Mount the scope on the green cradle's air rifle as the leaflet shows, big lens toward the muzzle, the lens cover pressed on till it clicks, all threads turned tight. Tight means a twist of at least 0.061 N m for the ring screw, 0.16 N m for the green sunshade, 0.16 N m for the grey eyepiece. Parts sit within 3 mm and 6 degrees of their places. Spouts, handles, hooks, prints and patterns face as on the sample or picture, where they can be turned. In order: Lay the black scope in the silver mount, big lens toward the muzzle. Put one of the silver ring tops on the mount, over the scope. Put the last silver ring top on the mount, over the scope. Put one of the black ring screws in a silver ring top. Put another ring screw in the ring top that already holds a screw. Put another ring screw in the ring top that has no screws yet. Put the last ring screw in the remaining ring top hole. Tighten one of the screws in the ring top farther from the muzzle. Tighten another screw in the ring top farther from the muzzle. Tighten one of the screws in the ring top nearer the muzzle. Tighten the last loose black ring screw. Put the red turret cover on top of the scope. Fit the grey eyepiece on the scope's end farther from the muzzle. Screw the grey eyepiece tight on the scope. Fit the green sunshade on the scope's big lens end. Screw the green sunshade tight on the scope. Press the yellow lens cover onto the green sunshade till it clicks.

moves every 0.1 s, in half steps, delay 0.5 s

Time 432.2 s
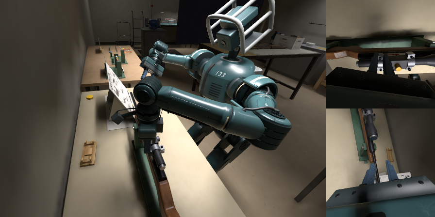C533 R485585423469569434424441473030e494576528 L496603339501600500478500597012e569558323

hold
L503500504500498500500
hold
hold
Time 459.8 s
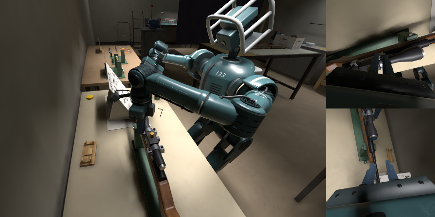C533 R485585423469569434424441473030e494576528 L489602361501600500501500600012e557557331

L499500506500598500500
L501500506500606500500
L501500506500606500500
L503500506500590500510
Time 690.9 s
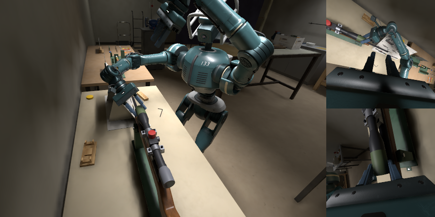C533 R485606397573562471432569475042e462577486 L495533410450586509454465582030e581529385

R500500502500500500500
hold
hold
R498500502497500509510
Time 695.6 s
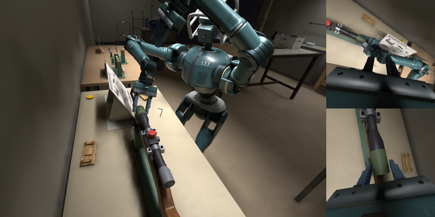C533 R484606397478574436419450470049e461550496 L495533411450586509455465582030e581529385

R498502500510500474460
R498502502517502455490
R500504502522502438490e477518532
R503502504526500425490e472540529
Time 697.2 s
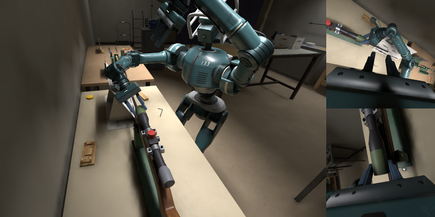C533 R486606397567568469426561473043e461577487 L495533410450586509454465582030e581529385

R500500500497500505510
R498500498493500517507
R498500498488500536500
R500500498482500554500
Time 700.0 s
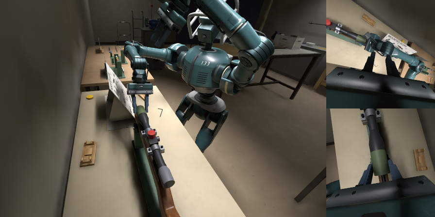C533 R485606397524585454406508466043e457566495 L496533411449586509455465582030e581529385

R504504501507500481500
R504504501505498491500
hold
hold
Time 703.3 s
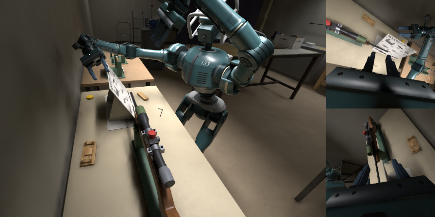C533 R428579434549555433416549478064e450571525 L495533411450586509455465582030e581529385

R426538569498522511500
R429542573498522511500
R433546574500522512500
R439550575500524512500
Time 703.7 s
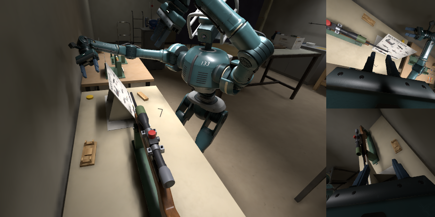C533 R410586449535554423410542489064e450574534 L495533410450586509455465582030e581529385

R444554576502524512500
R450558577502524514500
R458564578504524513500
R466568577504522513500
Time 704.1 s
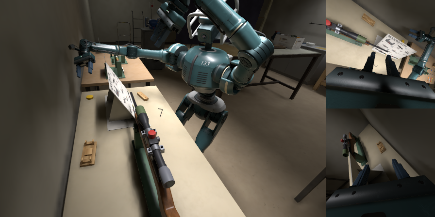C533 R393595464517554418406534503064e451577542 L495533411449586509455465582030e581529385

R474572573504522513500
R481578572506522513500
R489582569506522513500
R497584565507520515500
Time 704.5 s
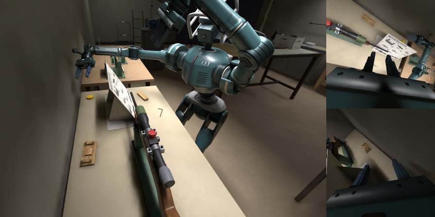C533 R381607481497556417405524520064e455581553 L495533411450586509455465582030e581529385

R502584561506518513500
R506578552506516511500
R507566541506514509500
R505546530505510505500
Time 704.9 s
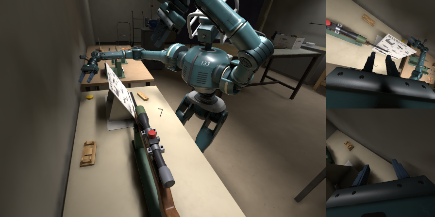C533 R376624498477558422408514537064e461585565 L495533411450586509455465582030e581529385

R503528518503506504500
R501514508
hold
hold
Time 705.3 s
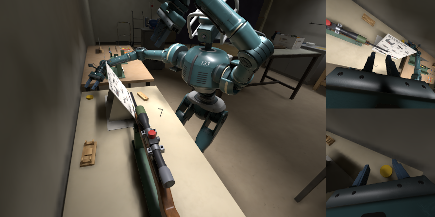C533 R377642510461558428413503549064e466586573 L495533411450586509455465582030e581529385

hold
hold
hold
R499506494
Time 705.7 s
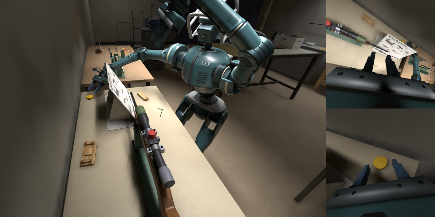C533 R377647514457558431415500553064e467586574 L495533411450586509455465582030e581529385

R496512487
R492522479
R490528475
R490530475500498500500
R491526481
R494518489
R495510495
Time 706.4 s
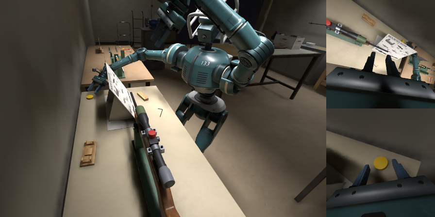C533 R377649512457558431415500553064e466588572 L495533411450586509455465582030e581529385

R498506498
hold
hold
hold
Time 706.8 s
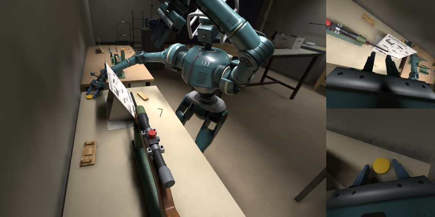C533 R375655507458558430414500552064e463593567 L495533411450586509455465582030e581529385

R500502498500500500460
R500502498500500500460
R500502498500500500460
R500502500500500500460
R500502500500500498490
R500502500500500498490
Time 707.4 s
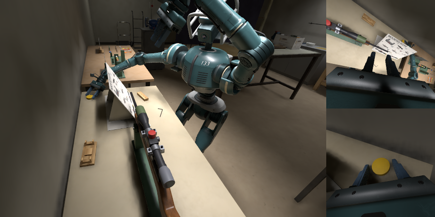C533 R374656507458558430415500552064e463594566 L496533411449586509455465582030e581529385

R500502500500500500490
hold
hold
hold
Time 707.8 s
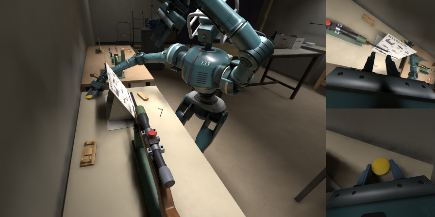C533 R375656506458558430415500552049e463594566 L495533411450586509455465582030e581529385

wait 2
R500498500
R500490500
R500474498
R499458496500500498500
R500444486496502490500
R500434476493504483500
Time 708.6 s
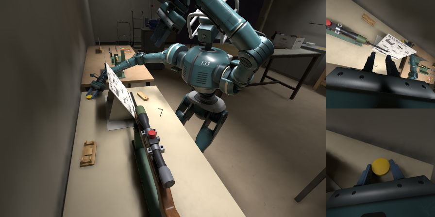C533 R375656506458558430415500552049e463594566 L495533411450586509455465582030e581529385

R502428463490504475500
R506424452489506469500e485472484
R508424448488506465500
R509424446490506463500
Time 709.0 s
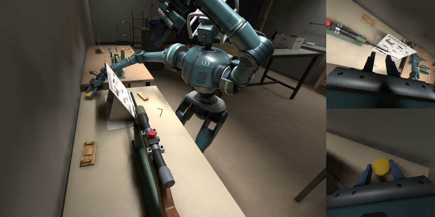C533 R375647505459559430415504552049e463589568 L495533411450586509455465582030e581529385

R513430445492508463500
R517432442492508463500
R521434442492506463500
R523436442494506464500
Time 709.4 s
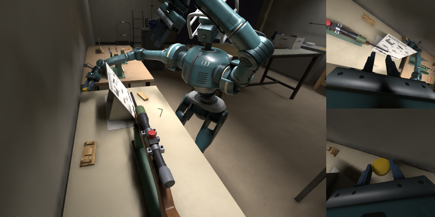C533 R375631495469561427420526555049e460584565 L495533411450586509455465582030e581529385

R527440441496508464500
R531444440498508462500
R535446440500506462500
R536448437502506463500
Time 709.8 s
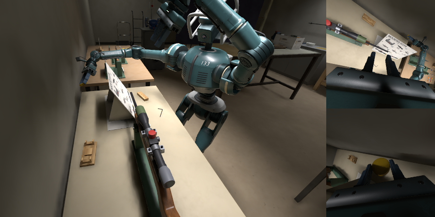C533 R379615483483564425434550557049e456580557 L495533411450586509455465582030e581529385

R540450437504506463500
R546452438506508463500
R548456437506508463500
R552458437508508464500
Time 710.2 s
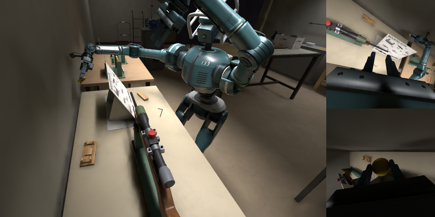C533 R386602470497566425454566560049e453575547 L495533411450586509455465582030e581529385

R556462436511508466500e498470454
R561464437513508465500e500470453
R563464437513508465500e504474453
R565468437515510467500
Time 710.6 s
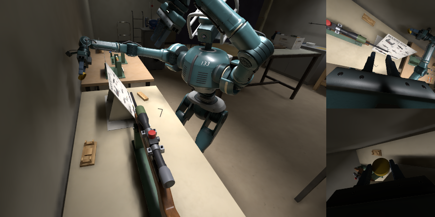C533 R396592456512568427478573565049e451570536 L495533411450586509455465582030e581529385

R567472438517512469500
R571472438517512469500
R573476439519512470500
R571478442522514472500
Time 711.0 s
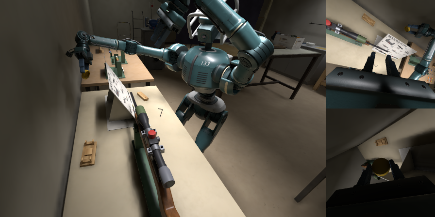C533 R409583442526569433502569572049e451563526 L495533411450586509455465582030e581529385

R574482443524516474500
R574486445524518476500
R574488445523518478500
R570492448523520480500
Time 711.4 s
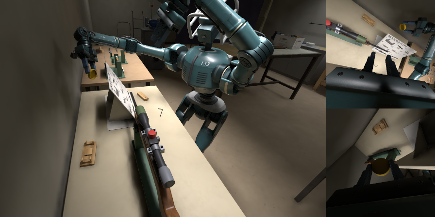C533 R425578428536572440524555580049e453559515 L495533411450586509455465582030e581529385

R569496452525522480500
R569500454525522482500
R566506457524524486500
R564508457524526488500
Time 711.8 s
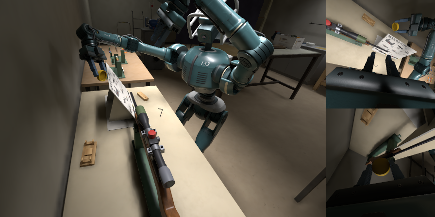C533 R441574416542575448543534584049e456555506 L495533411450586509455465582030e581529385

R560512460524526488500
R559518462522528488500
R555522465521530490500
R552526469521530494500
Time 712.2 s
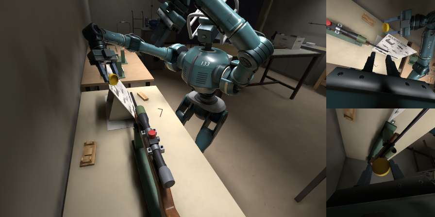C533 R457574405543578456561511579049e460551497 L495533411450586509455465582030e581529385

R552530469522530496500
R548534470522530496500
R540534475518528497500
R533532480514524498500
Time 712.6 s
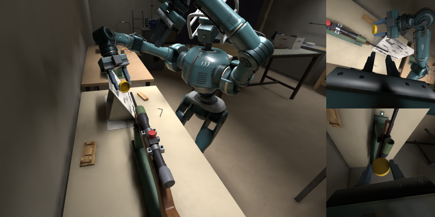C533 R470578397541583461576493564049e465549490 L495533411450586509455465582030e581529385

R522522488510518498500
R513514492508510499500
R506506497504504499500
R502502500500502500500
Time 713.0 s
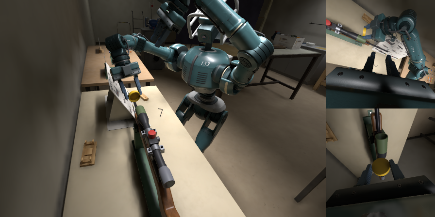C533 R480585391534588466588483543049e469548484 L495533410450586509455465582030e581529385

hold
hold
hold
R493504519
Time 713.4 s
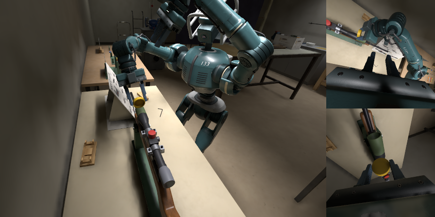C533 R484589389532589468592480534049e472548481 L495533411450586509455465582030e581529385

R484508541502500502500e475490545
R476510565e464486565
R474516577e458492578
R480532566
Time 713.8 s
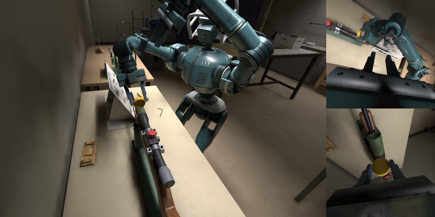C533 R484589389531589467592480534049e471548482 L495533411450586509455465582030e581529385

R493546542
R505554517
R510552500
R510536488
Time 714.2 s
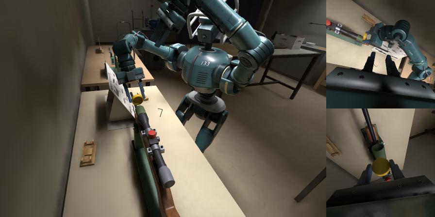C533 R479591402531590468592481533049e464545495 L495533411449586509455465582030e581529385

R510518484
R508508485500502502500
R504504489
R503506493500500500500
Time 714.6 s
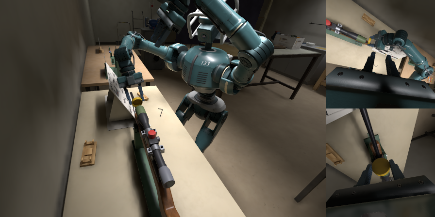C533 R479602407531590468592480533049e460549500 L495533411450586509455465582030e581529385

R502510498498500498500
R502512498493502497500
R500508498489504498500
R500508498487504496500
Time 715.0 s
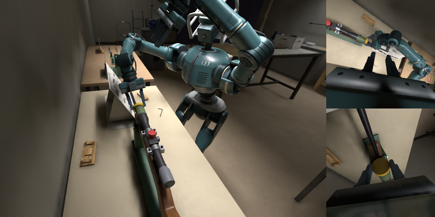C533 R481605404530590469592481533049e461550497 L495533411450586509455465582030e581529385

R500508498485504494500
R498508498483504495500
R498508498485504496500
R499506494493502497500
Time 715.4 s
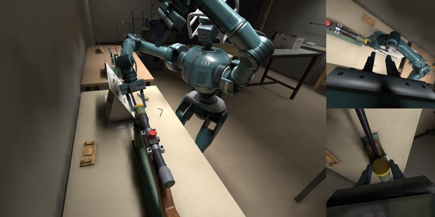C533 R482606404532588464592481533049e459551499 L496533411449586509455465582030e581529385

R502506489
R503504483500500500500
R505502479
R504500477
